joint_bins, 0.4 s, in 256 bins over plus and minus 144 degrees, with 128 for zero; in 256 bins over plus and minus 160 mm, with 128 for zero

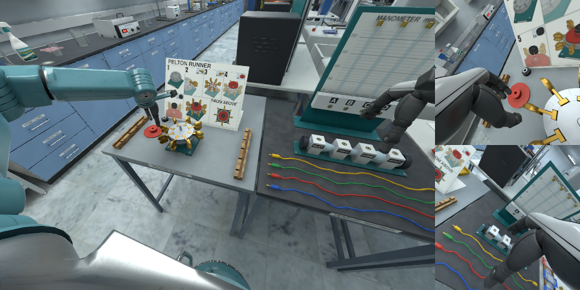R joints 104 53 -73 117 72 -92 61, 497 -222 1147, 0 0 -100, 100 0 0, 96, tips 15 -12 123, 21 106 124, 4 106 125. L joints 113 63 -119 100 57 -78 99, 528 448 974, -1 0 -100, -56 -83 1, 45, tips 15 -17 124, 21 -77 125, 4 -77 125. Torso joints 313. Base. Camera 141 27 1368, 64 23 -74, 34 -94 0

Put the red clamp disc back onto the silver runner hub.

128 128 128 128 128 128 128 255 128 128 128 128 128 128 128 128 128 124 130 128 118 129 145 108 131 128 129 128 128 127 128 128 127 128 128 128 128 128
